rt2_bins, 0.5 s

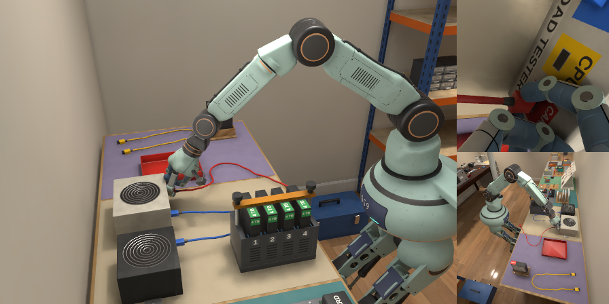R 660 -121 58, 51 -6 -86, 86 -5 51, 27, tips 0 26 97, 14 -12 136, -15 -12 137. Base. Camera 689 897 757, -18 -85 -49, -98 22 -2

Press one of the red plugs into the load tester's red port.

0 131 127 128 127 121 141 233 128 128 128 128 128 128 128 128 128 128 128 128
